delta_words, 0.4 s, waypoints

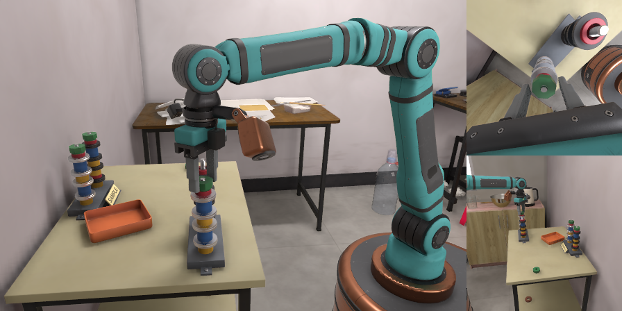R -63 302 656, -1 100 0, 52 1 85, 51. Camera 489, 0 35 94, 100 1 0

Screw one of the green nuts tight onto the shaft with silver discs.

R down 1 tipaway 1 ccw 25
